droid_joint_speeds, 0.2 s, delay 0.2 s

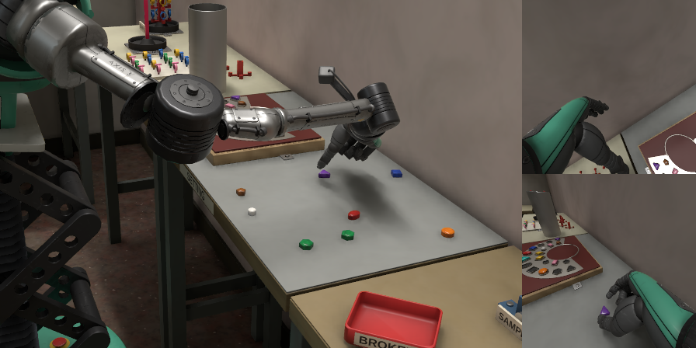R joints 62 51 -54 67 114 -69 -30, 563 -245 41, -33 43 -84, 77 64 2, 19, tips 15 23 125, 16 71 126, 6 44 74, -10 40 66, -21 39 60. L joints 104 29 -56 86 60 -103 45, 587 119 371, 0 0 -100, -100 0 0, 96, tips 15 12 123, 21 -106 124, 4 -106 125, -13 -107 122, -28 -104 102. Torso joints 217. Base. Camera -35 -1288 563, 37 83 -42, 92 -39 3

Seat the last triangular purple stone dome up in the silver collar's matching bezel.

[0.08, 0.03, -0.07, 0.21, -0.29, 0.01, -0.26, 0.79, 0.000, 0.000, 0.000, 0.000, 0.000, 0.000, 0.000, 0.000, 0.000, 0.000, 0.000, 0.000, 0.000, 0.000, 0.000, 0.00, 0.00, 0.00, 0.00, 0.00, 0.00, 0.00, 0.00, 0.000, 0.000, 0.000, 0.000, 0.000, 0.000, 0.000, 0.000, 0.000, 0.000, 0.000, 0.000, 0.000, 0.000, 0.000, 0.000, 0.000, 0.000, 0.00]
